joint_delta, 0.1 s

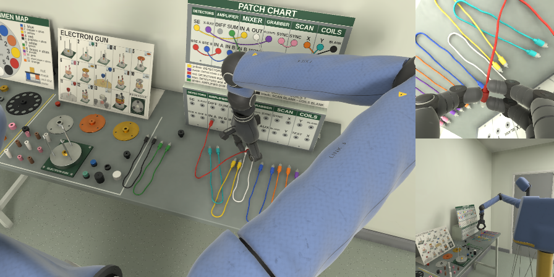R joints 109 36 -121 111 -72 -2 122, 738 -234 969, 11 -13 -99, 76 65 0, 5, tips 0 -15 159, 15 13 160, -15 13 161. Torso joints 753. Base. Camera 24 -310 1843, 63 19 -75, 29 -96 0

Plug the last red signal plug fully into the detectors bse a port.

R497461507480517504421495t500505498i500497499m500495498 T499 B500500500
